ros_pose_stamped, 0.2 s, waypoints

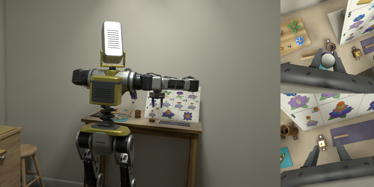R 391 -247 126, 30 -2 -95, 0 -100 2, 50. L 479 -48 161, 32 -20 -92, -54 -84 0, 30. Base. Camera -1604 -521 492, 97 20 -14, 21 -98 5
right_pose: {position: {x: 0.3911, y: -0.2474, z: 0.1263}, orientation: {x: 0.988, y: 0.000, z: 0.154, w: 0.009}}
right_gripper: {position: 0.0497}
left_pose: {position: {x: 0.4789, y: -0.0478, z: 0.1611}, orientation: {x: 0.941, y: -0.277, z: 0.187, w: 0.053}}
left_gripper: {position: 0.0297}
base: {forward: 0.0000, left: 0.0000, turn_left: 0.000}

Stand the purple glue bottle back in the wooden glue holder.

left_pose: {position: {x: 0.4897, y: -0.0784, z: 0.1527}, orientation: {x: 0.935, y: -0.293, z: 0.189, w: 0.060}}
left_gripper: {position: 0.0277}
